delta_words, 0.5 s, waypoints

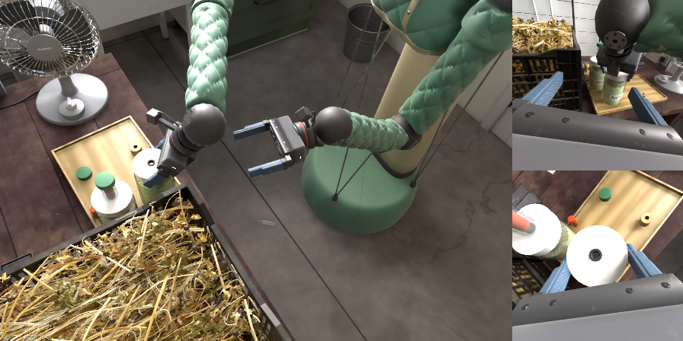R -189 837 577, -60 80 3, 9 2 100, 87. L 25 755 566, -94 13 -31, -29 14 95, 110. Base. Camera 1771, 5 82 57, 100 -6 0

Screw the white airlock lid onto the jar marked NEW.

R down 5 tipaway 0 open 17 L down 1 near 1 tipaway 0 open 1 B500500500
